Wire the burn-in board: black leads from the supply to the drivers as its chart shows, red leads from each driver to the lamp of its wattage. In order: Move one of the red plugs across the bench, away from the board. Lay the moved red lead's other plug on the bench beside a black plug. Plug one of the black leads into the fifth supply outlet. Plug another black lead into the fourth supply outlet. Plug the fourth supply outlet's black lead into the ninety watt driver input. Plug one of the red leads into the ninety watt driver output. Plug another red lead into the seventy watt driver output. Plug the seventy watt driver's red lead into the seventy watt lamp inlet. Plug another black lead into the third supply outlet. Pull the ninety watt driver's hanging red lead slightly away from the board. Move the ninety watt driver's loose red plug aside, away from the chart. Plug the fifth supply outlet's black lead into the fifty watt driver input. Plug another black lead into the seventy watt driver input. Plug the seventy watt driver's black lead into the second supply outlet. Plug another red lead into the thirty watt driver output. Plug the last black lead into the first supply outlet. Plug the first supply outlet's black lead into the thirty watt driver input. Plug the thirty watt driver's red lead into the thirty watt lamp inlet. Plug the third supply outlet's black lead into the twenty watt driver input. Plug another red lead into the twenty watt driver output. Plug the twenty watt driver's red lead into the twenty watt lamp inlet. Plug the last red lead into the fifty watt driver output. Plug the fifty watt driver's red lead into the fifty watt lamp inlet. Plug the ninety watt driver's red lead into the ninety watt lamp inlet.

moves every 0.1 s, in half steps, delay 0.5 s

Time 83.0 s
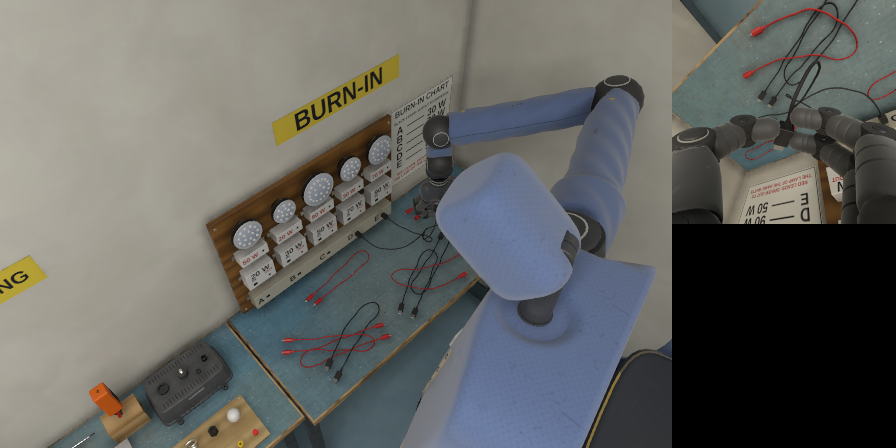C546 R554787531504598521401507486009t500484659i515515658m485516661e653677511

R458534535499470501500
R478548554500468503500
R494558569501464501500
R500564581501464501500
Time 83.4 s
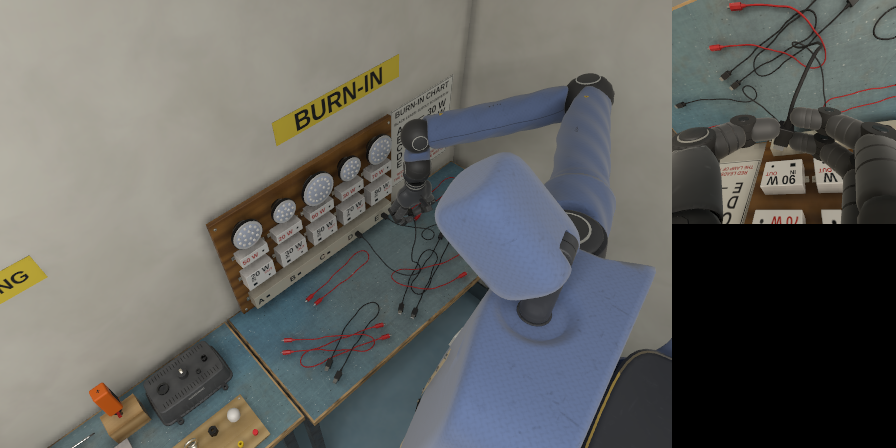C546 R533789529498598520412508452009t500484659i515515658m485516661e640679518

R496562585501466501500
R487552582501472501500
R480540572501480501500e472512509
R473526557503488503500
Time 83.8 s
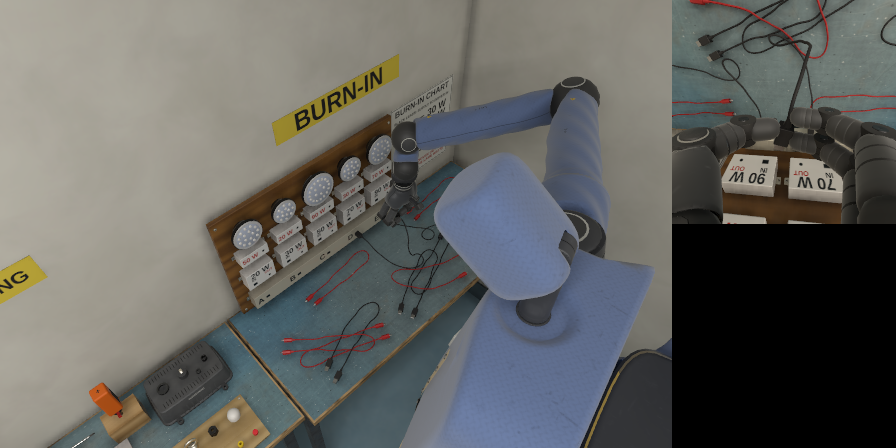C546 R528799540494598519424508435009t500484659i515515658m485516661e636682519

R474512541503494503500
R482504524
R490500516t500513492m500486493
R496498507t500510494i500496499m500488495
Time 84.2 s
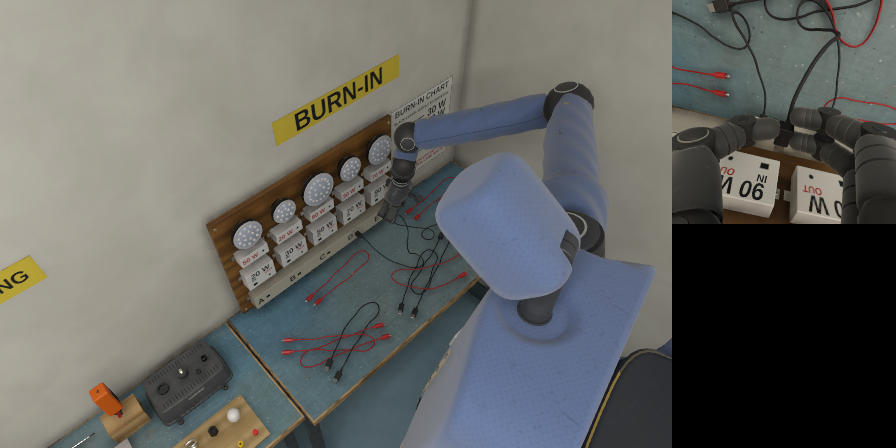C546 R525811556490598516439507421009t500484659i515515658m485516661e632686520

hold
hold
Ri500495498
hold
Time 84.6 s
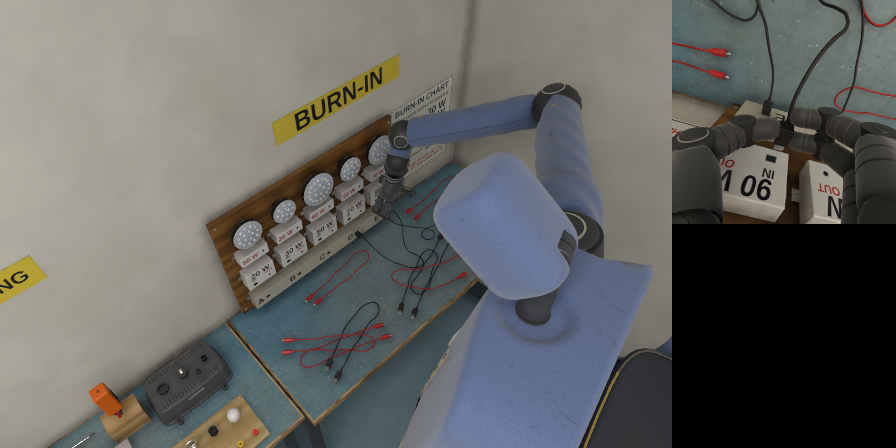C546 R521813563489598517442507419009t500484659i515515658m485516661e627687522

R496494501499498504500
R492492509496498507500
R492492511t500511493m500487494
R492496509t500511494m500488495
R492498506
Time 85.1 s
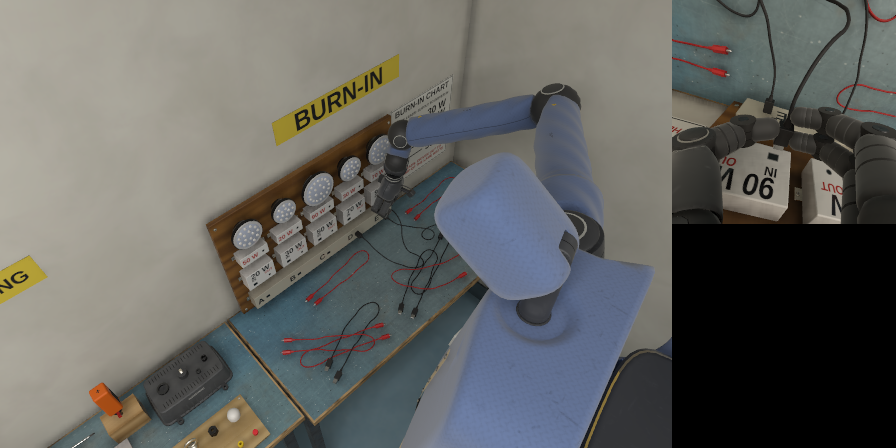C546 R521813564488598517441507419009t500484659i515516659m485516661e627687522

R493500504
R494498503
R496498501
R494496503
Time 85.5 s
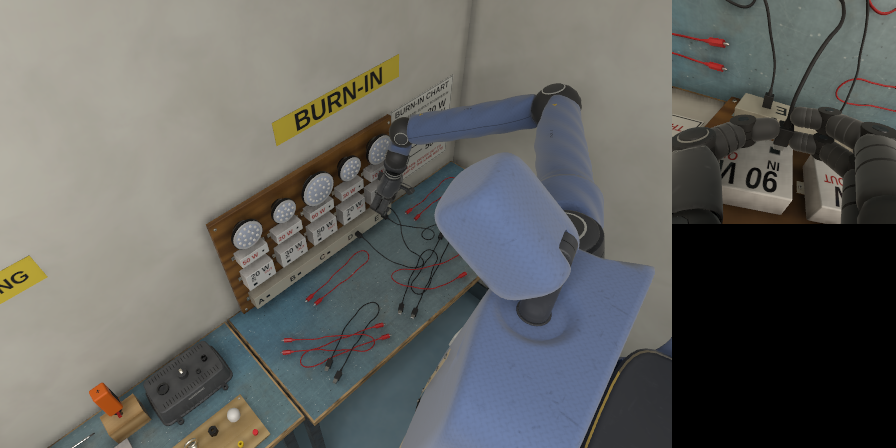C546 R519812566486598515442504419009t500484659i515515659m485516661e627687522

R493496504t500512493i500494497m500487494
Rt500514492i500493497m500486493
Rt500515491i500491496m500484492
hold
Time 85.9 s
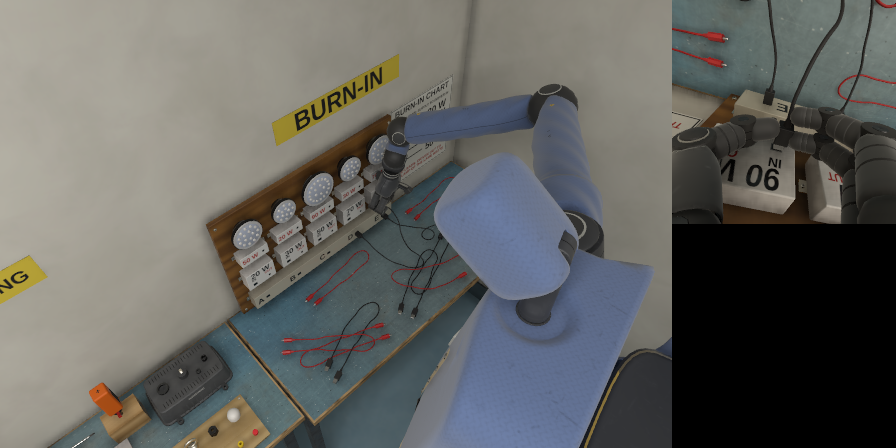C546 R518813568486598515442504419009t500484659i515516659m485516661e626688522

hold
R494496503
R492496506
R490496507
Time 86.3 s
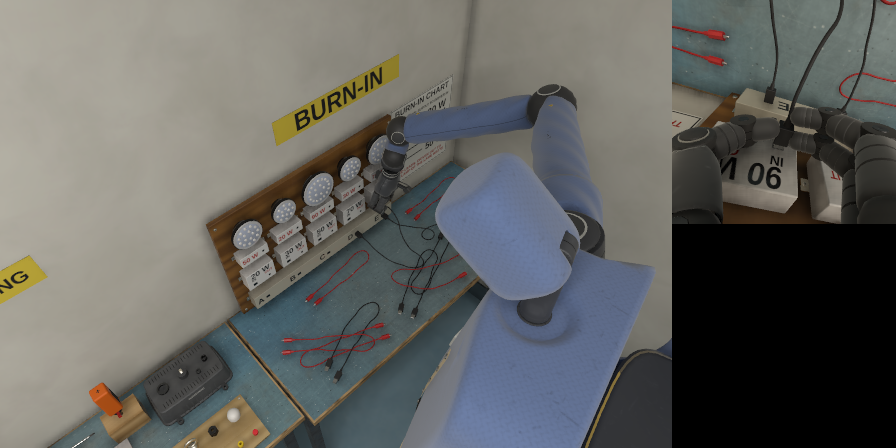C546 R517813568486598515442504419009t500484659i515515659m485516661e625688522

R487496507
R486496509
R485496510
hold
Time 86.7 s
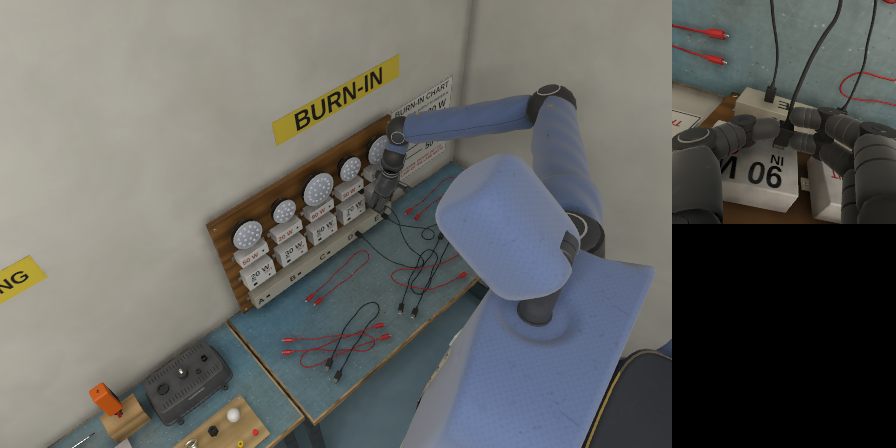C546 R517813569486598515442504419009t500484659i515515659m485516661e624688522

hold
R494494500
R499494496
R500496494
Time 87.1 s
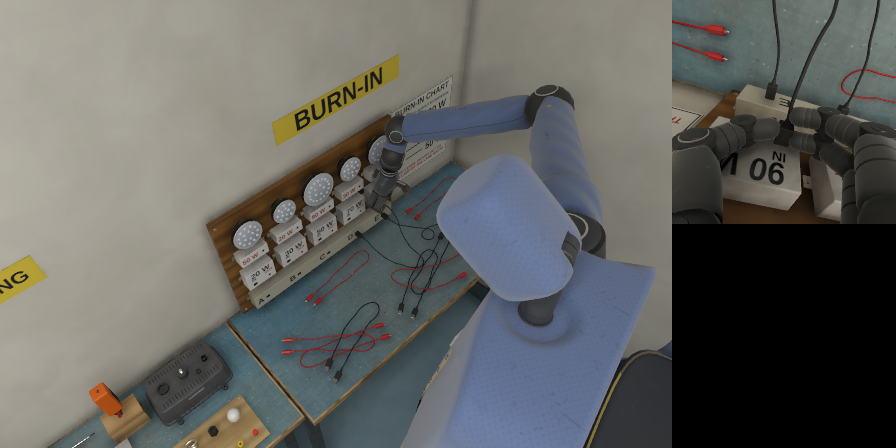C546 R516813570486598515442504419009t500484659i515515659m485516661e623688523

R501496493
hold
hold
Rt500514491i500493496m500486493
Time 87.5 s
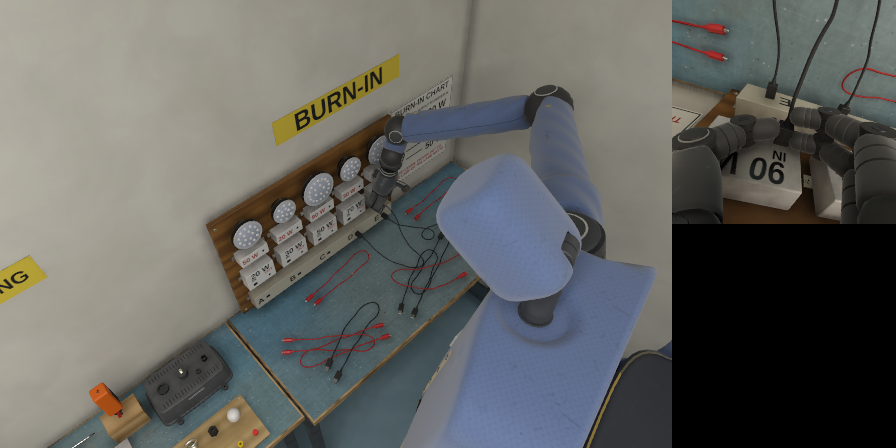C546 R516813570485598515442504419009t500484659i515515659m485516661e623688523

Rt500506495i500498498m500494495
Rt500496499i500504501m500503498
Rt500493500i500506501m500506499
Rt500493500i500507501m500507499
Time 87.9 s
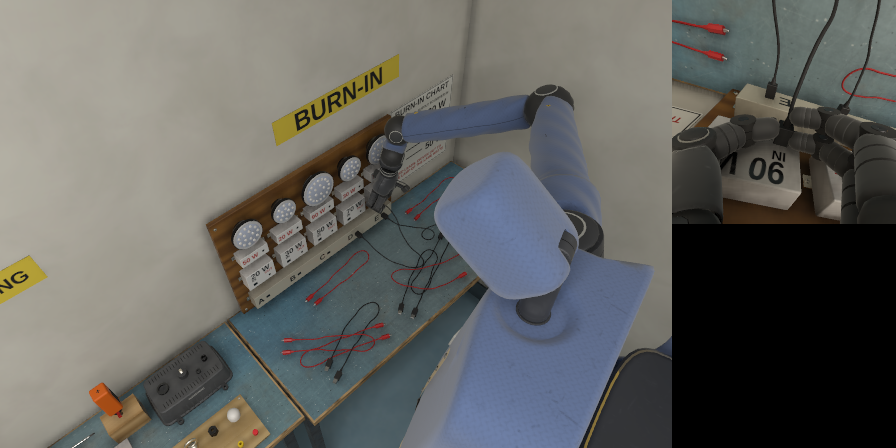C546 R516813570485598515442504419009t500484659i515515659m485516661e623688523

Rt500495500i500505501m500505500
Rt500499499i500502500m500502500
hold
R503494494t500501500i500499500m500499500
R508490489
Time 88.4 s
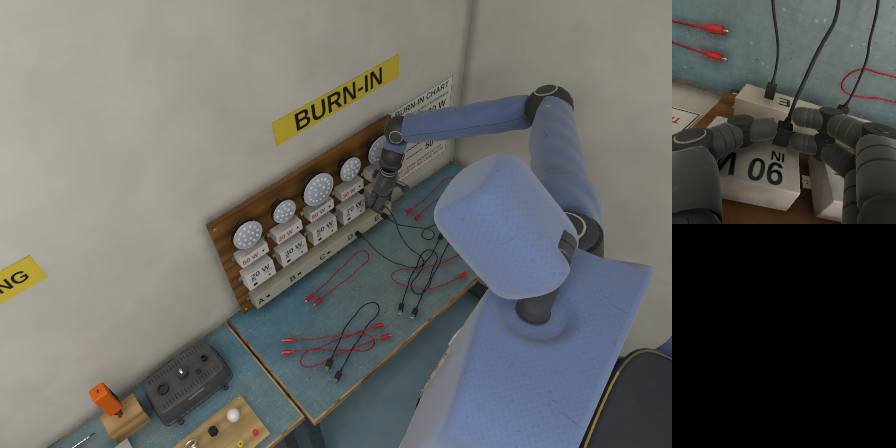C546 R516813570485598515442504419020t500478659i515520660m485520660e624688523

R517482480
R526472467
R542464460500494500500
R554460458499484499500e562474482
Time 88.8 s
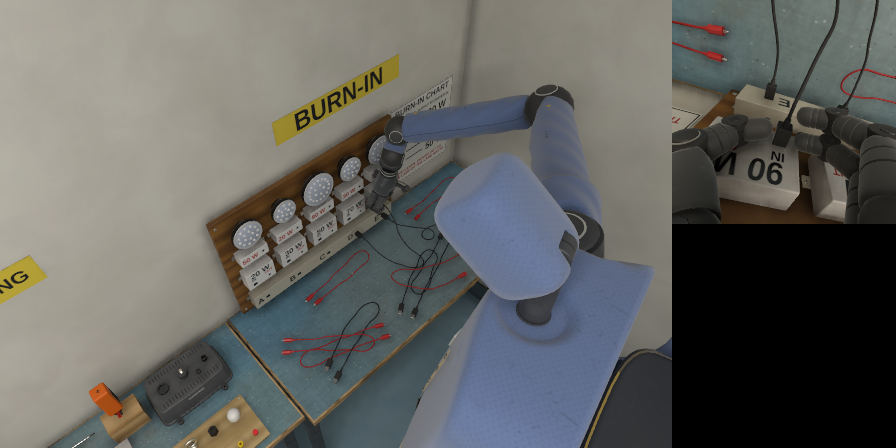C546 R516813569485598515442504419023t500477658i515522660m485522660e624688522

R570462465499472499500e569468478
R582468476497460497500e579474470
R589476489497450497500e576482468
R589484497497444497500e565482471
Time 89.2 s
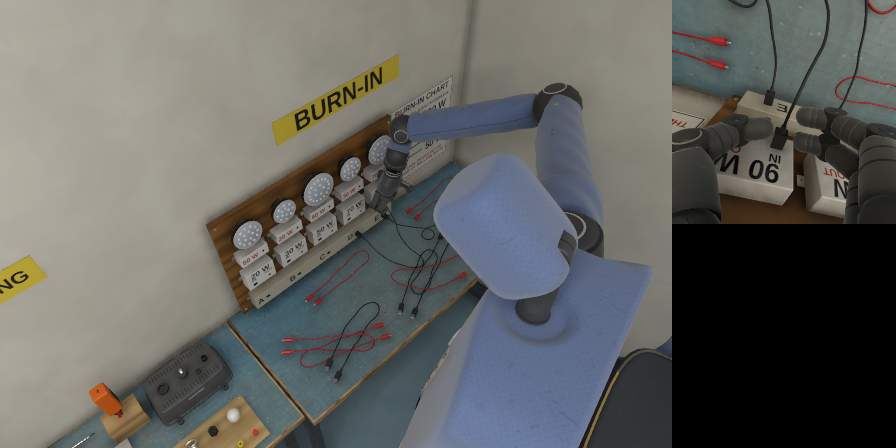C546 R521808564485598515443504418022t500477659i515521660m485521660e631686520

R582494504497442497500
R578506514499440496500
R570520523499440496500
R560530527499440496500
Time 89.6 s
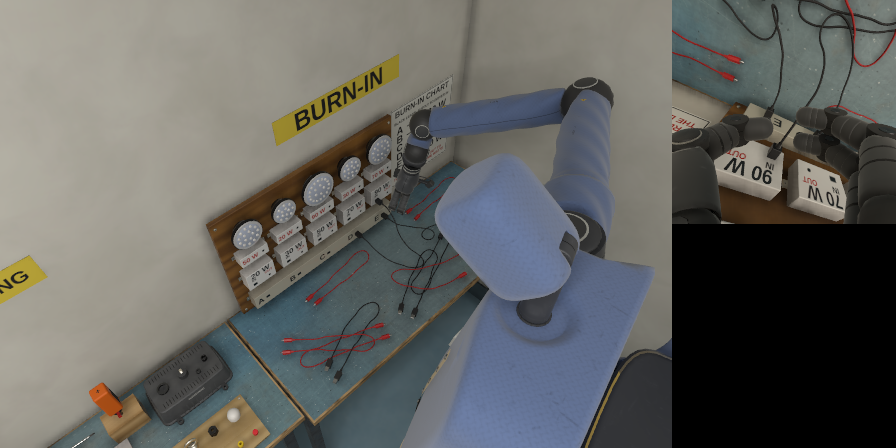C546 R538802559483598511467505406022t500477659i515521660m485521660e647680514

R549538533500442497500
R539546538503442497500
R526554542503442497500
R509556545503442497500
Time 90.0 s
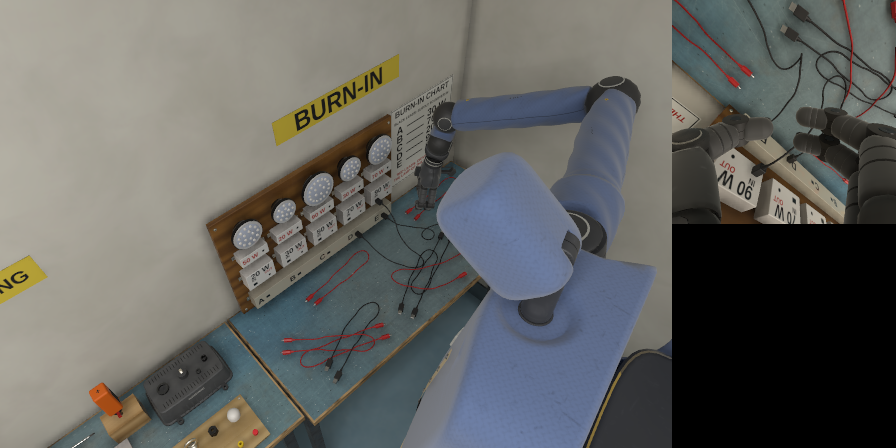C546 R555805562483598501515504401022t500477659i515521660m485521660e656678510

R495558548503442497500
R482558547504444496500e409530537
R474556544504450496500
R467548540504458499500
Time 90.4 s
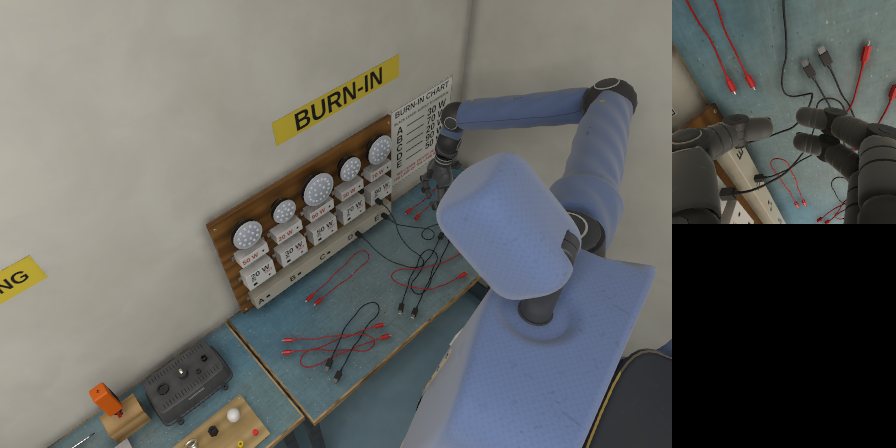C546 R562815571485599495554504416022t500477659i515521660m485521660e652680512

R469542532504468499500
R474534527504478499500
R481526520503486500500
R487516513
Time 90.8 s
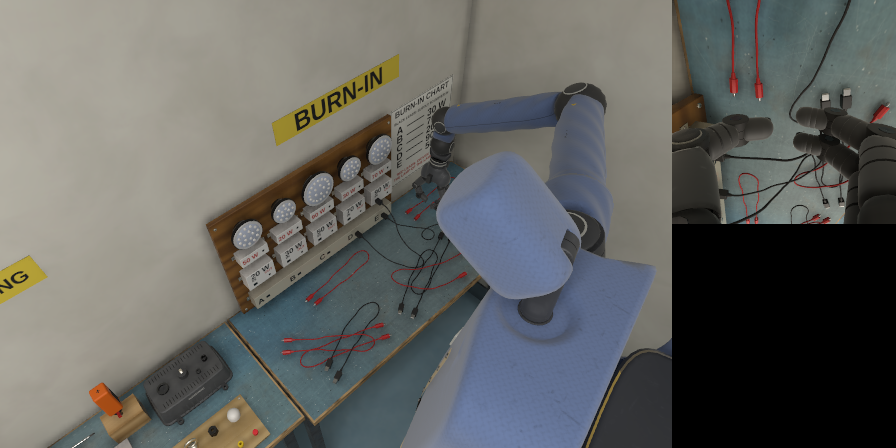C546 R559828581490599491582503442022t500477659i515521660m485521660e635686519

R492506506503498500500
hold
hold
hold
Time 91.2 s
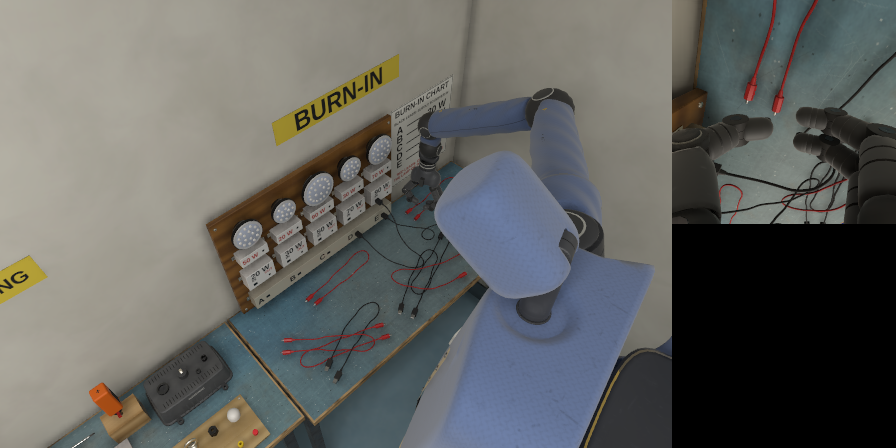C546 R554835587491599490589503455022t500477659i515521660m485521660e622691522

R500496497500500500500
hold
hold
R500522492500504500500
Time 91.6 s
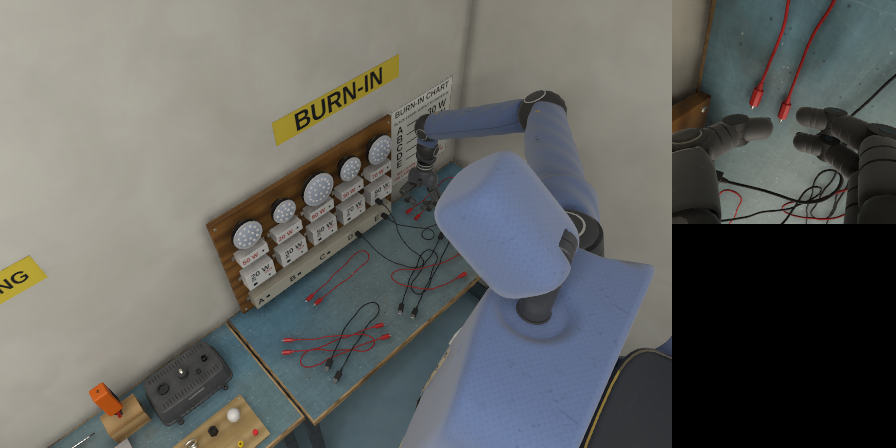C546 R553837588491599491590504456022t500477659i515521660m485521660e620692523

R503548489500506500500
R501558490
R501550496
R500534497
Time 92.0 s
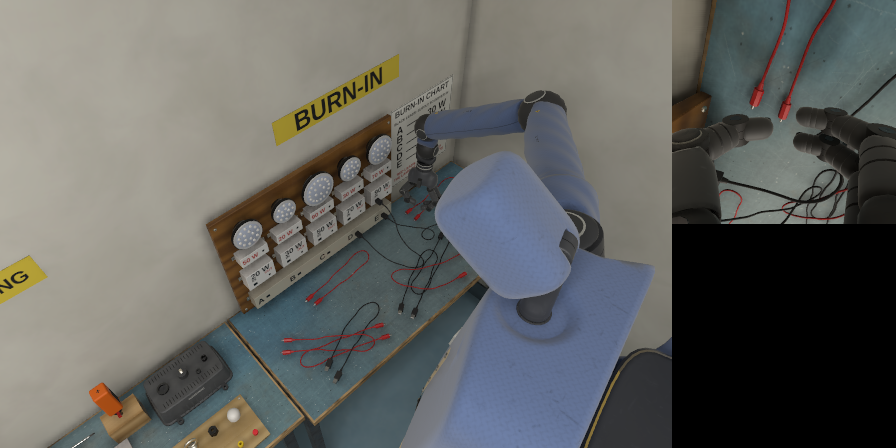C546 R553837588491599491590504456022t500477659i515521660m485521660e620692523

R501522496
R501508496
R507504493
R515502487
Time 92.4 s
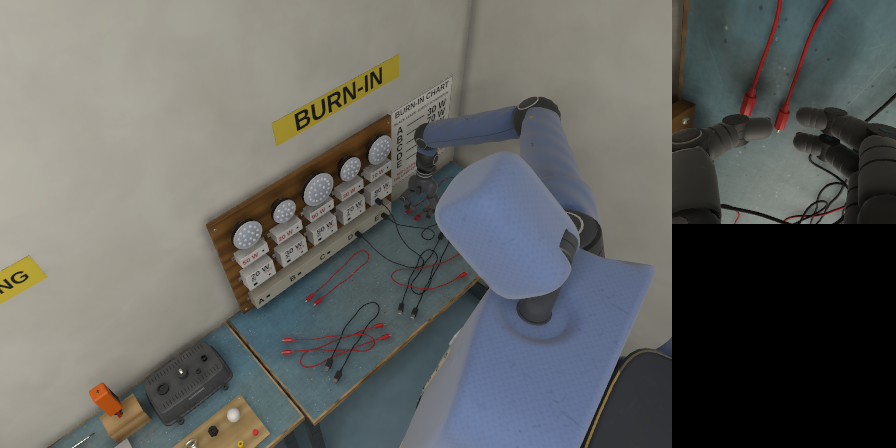C546 R553849587491599491588503453022t500477659i515521660m485521660e616698523

R521502481
R522502480
R520498483
R508496491
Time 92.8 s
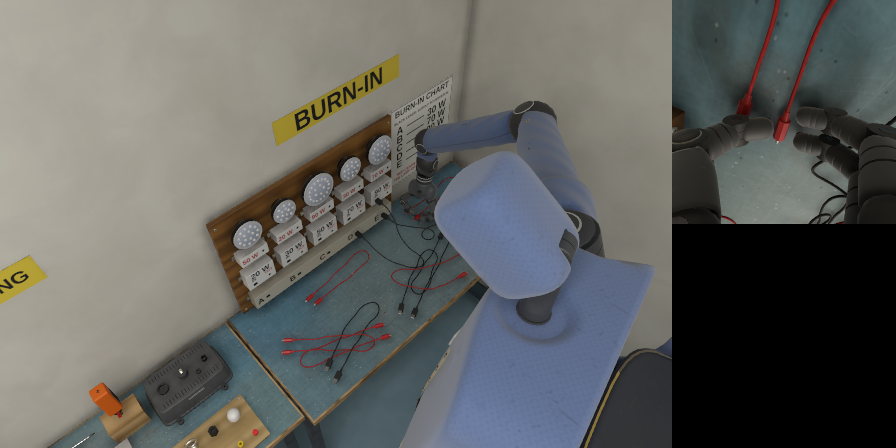C546 R553850586491599492588504453021t500478658i515521660m485521660e616699523

R499496501
R494500506
R497502506
R500506500
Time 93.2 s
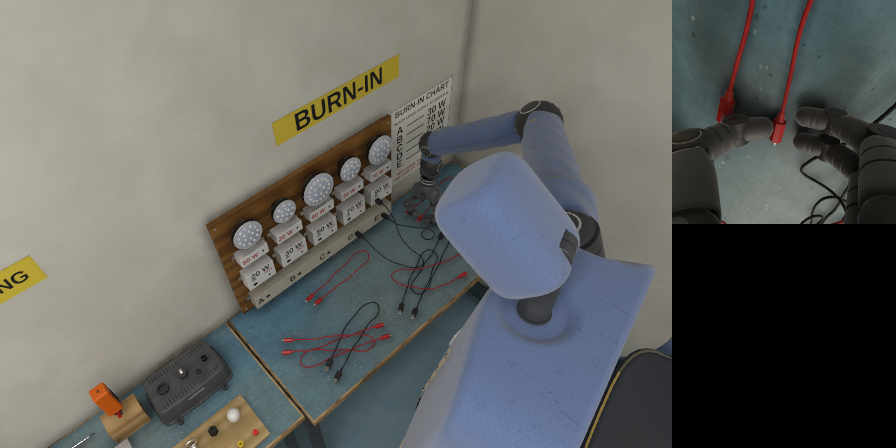C546 R557851583491599491588504453022t500477659i515521660m485521660e620699522

R500510497
R500510497i500501502
R500508497500500500500i500502503
Ri500502504
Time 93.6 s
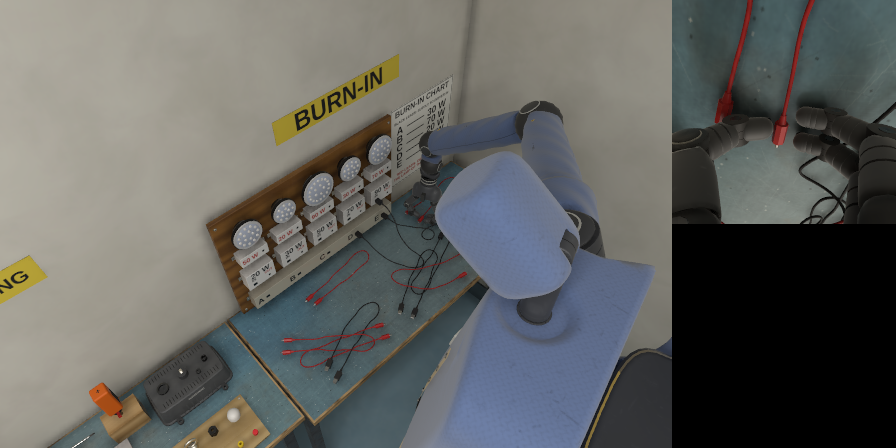C546 R557852585491599491588504453021t500477659i515521659m485521660e619699522

Ri500503504
Rt500503501i500499504m500496501
R500508497t500504501i500493503
Rm500495500
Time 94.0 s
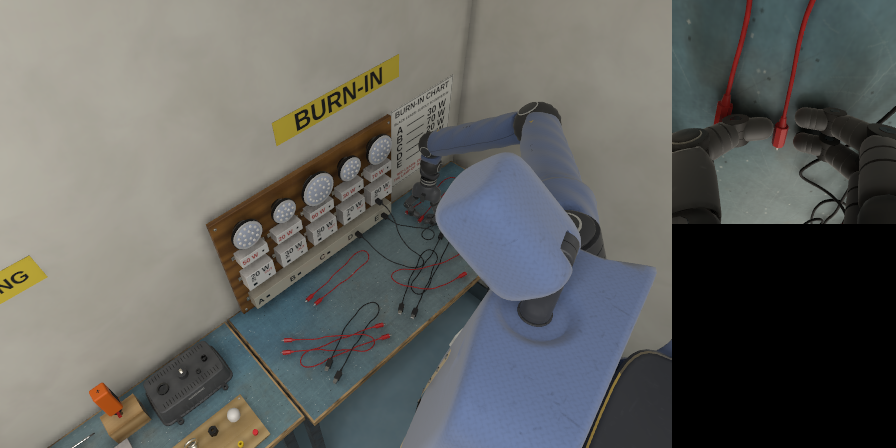C546 R557852584492599492588503453021t500477658i515520657m485521660e618700522

Rt500504500i500497502m500495499
Ri500497502m500495500
Rt500503500
Rt500498500m500501500
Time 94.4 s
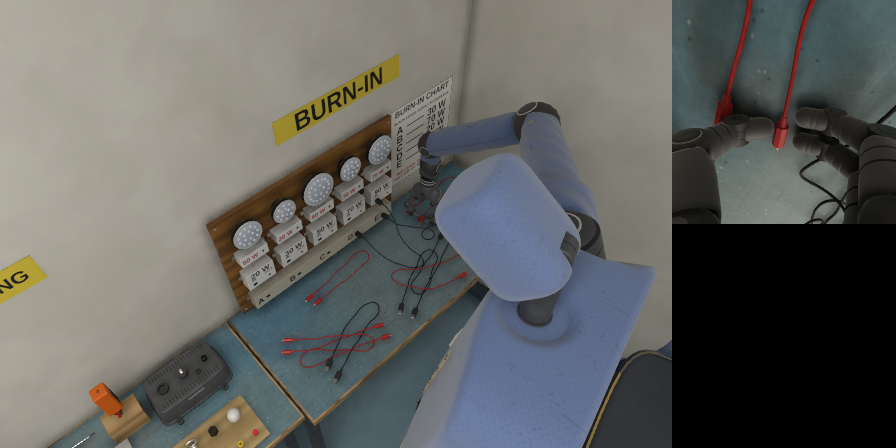C546 R557852585493599492588503453015t500480658i515518658m485518660e618700522

Rm500501500
Rt500501500i500501502m500498499
R497508497t500503499i500501501m500496498
Rt500505498i500499501m500495498
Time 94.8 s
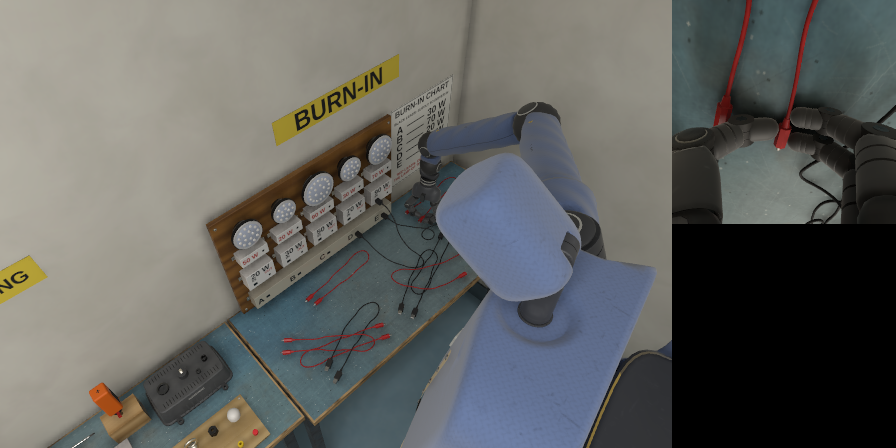C546 R557852585492599492588503453009t500483658i515515658m485514660e618700522

hold
hold
Rt500503499
hold
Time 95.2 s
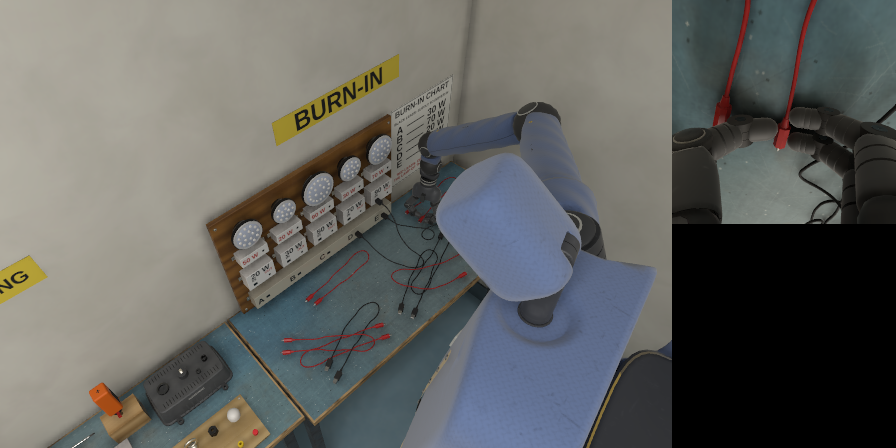C546 R557853585492599492588503453009t500483657i515515657m485514660e617700522

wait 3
R499504496t500506498i500496501m500494498
R499500496t500510495i500493499m500491495
R500496494m500490495
R500488492i500493499
R505468486t500509495i500493498
R511442480t500508496i500494498m500491496
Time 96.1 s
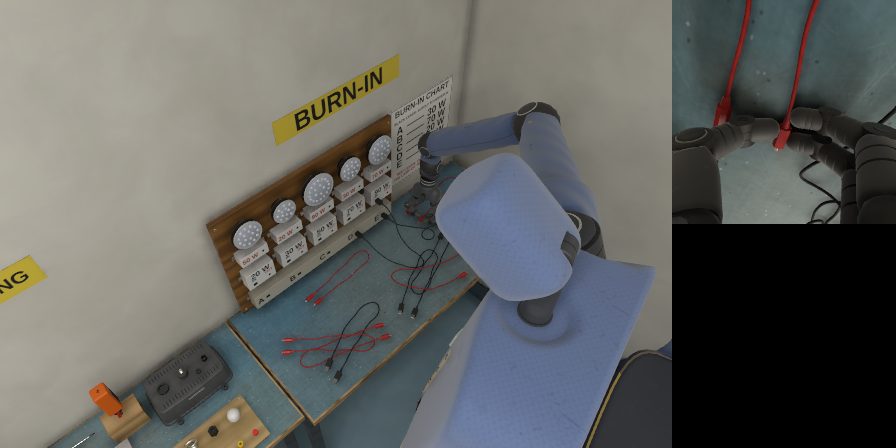C546 R557853585492599492588503453007t500484657i515515657m485513660e617700522

R515418473500508500500t500507497i500495499m500492497
R514406469499516499500t500508496i500494498m500491496
R512402464496532499500t500509495i500493497m500490495
R509406459494546497500t500511494i500492496m500488494e551462488
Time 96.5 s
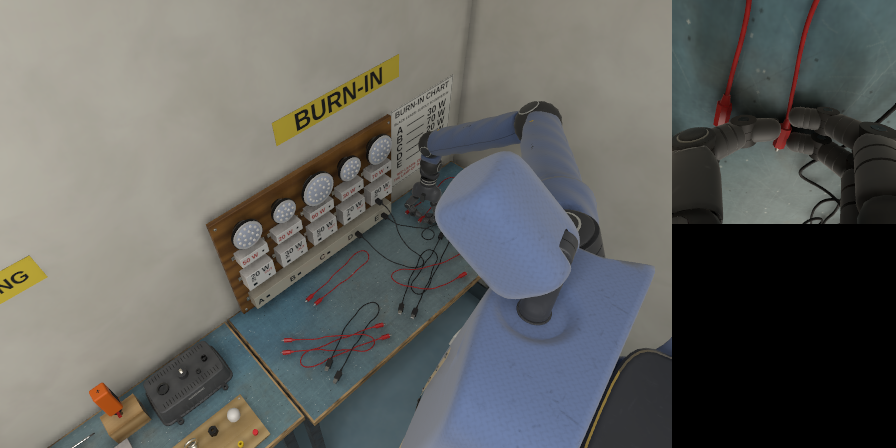C546 R557851584492599491588503453006t500485657i515514658m485513660e620698522

R505412457494556497500e546464486
R499420458494558497500e542474485
R498428456491560497500
R495434453491560497500
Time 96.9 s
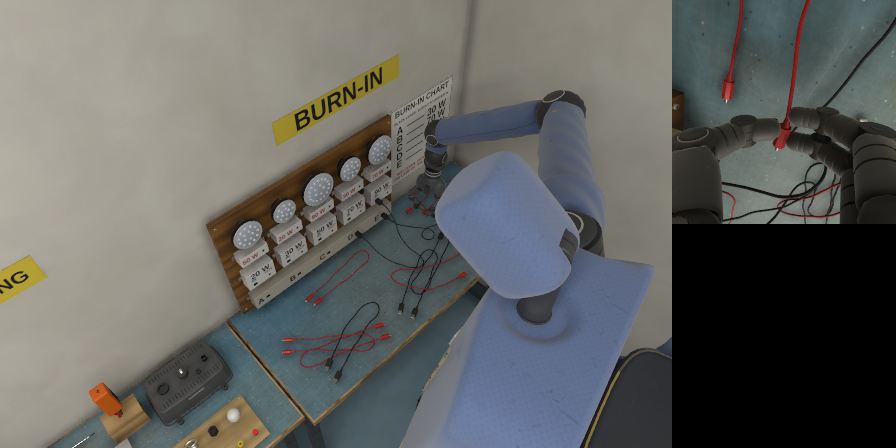C546 R560830577491599492579502439006t500485658i515514659m485513660e634689519

R494434455493560499500
R489440454492560500500
R484448456493554502500
R478458459493546502500
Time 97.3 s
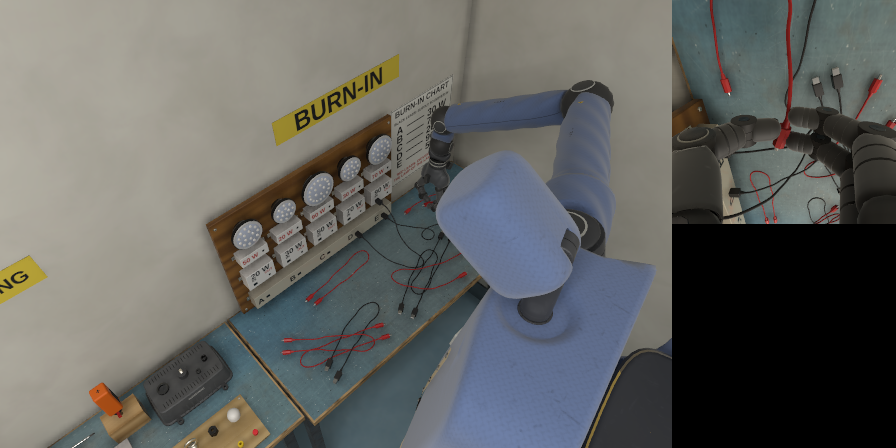C546 R560816570490599493552499415005t500485658i515513659m485513660e646682515

R473478468494540500500
R467496479494536500500
R459518491496538501500
R453530505496544501500
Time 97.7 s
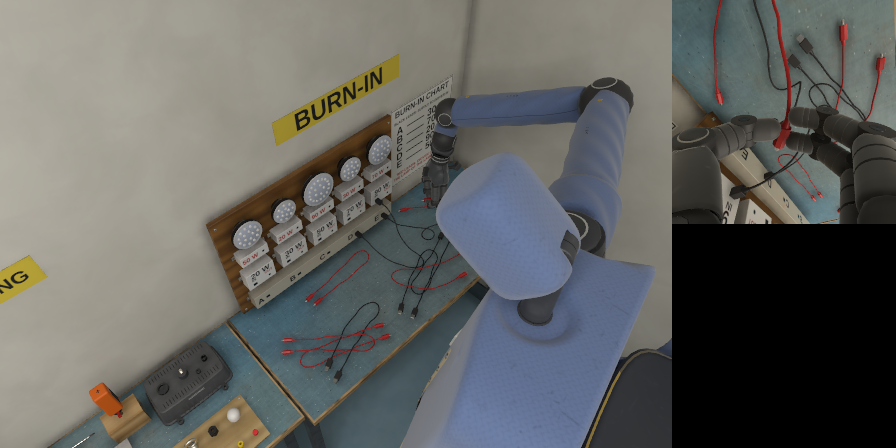C546 R558803560487599493509495401005t500485658i515513659m485513660e654679511

R447534521496550504500
R440530534496552504500e445516525
R444524543497544503500e445518522
R446516548500536503500e441522524
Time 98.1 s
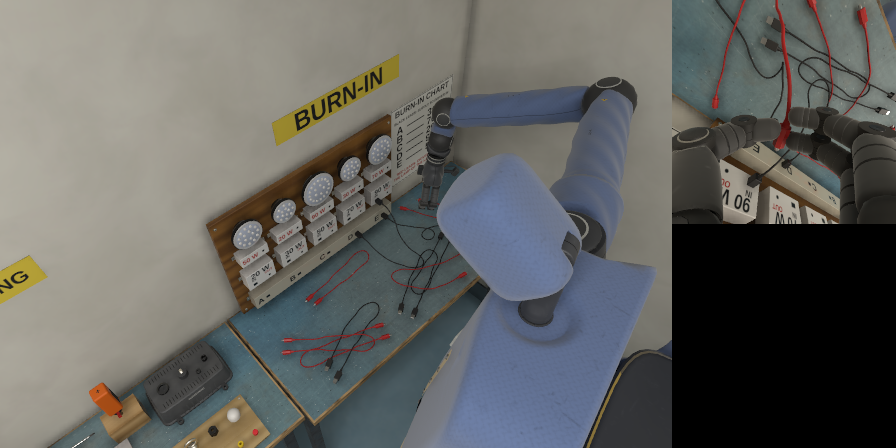C546 R550804557485599494481491402005t500485658i515513659m485513660e652679512

R457514542500522503500e448520519
R465508536501510501500
R476502524501504501500t500510495i500493497m500490495
R485500513t500508496i500495498m500491496
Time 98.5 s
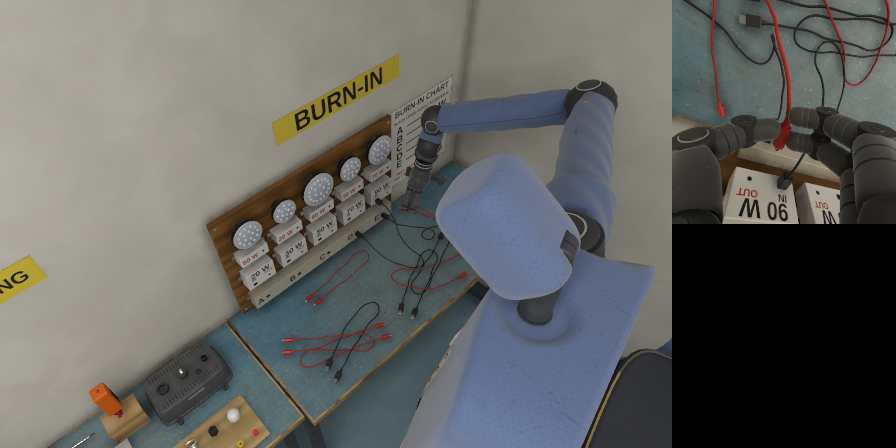C546 R538811565481598496449487415005t500485658i515513659m485513660e642683517

hold
R500496500
R501496499
hold
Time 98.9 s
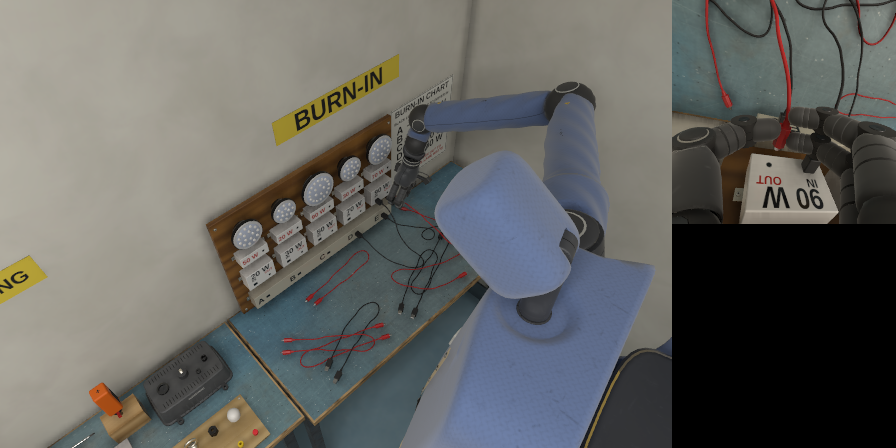C546 R532813572480598497443486419005t500485658i515513659m485513661e633686520

R499496499
R494496503499502496500
R489494509497504494500
R486494512i500494497
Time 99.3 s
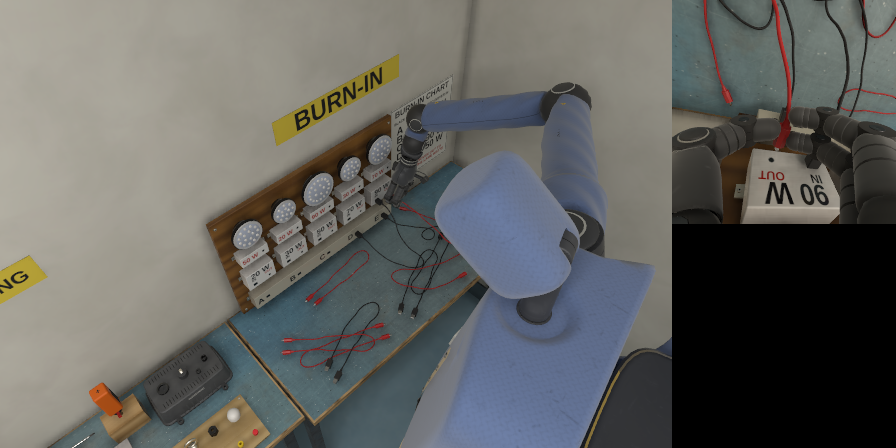C546 R531813573480598498443486419006t500485658i515514659m485513661e633686520

R489496512499502499500
R492498506
R493498504
R494498503
R494496503
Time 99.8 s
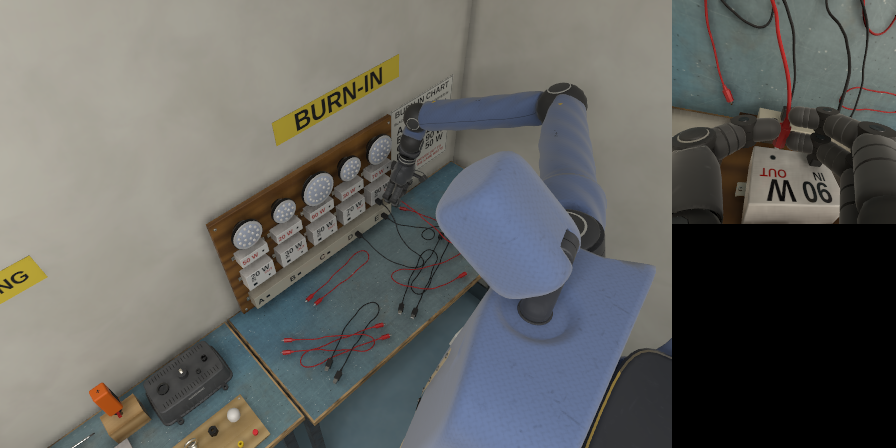C546 R529813575482598497442487420006t500485658i515514659m485513661e628687521

R494496503
R494496503t500510495i500493497m500489495
Rt500511494i500492496m500488494
Ri500491496
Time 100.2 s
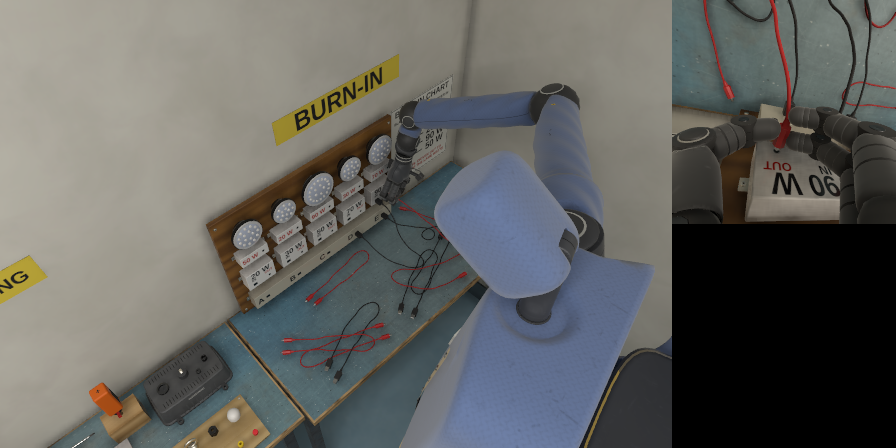C546 R528814577482598496441486420006t500485658i515513659m485513661e626687522

Rt500511494
hold
R497496500t500513493i500490495m500487493
R494496503501500501500t500514492m500486492
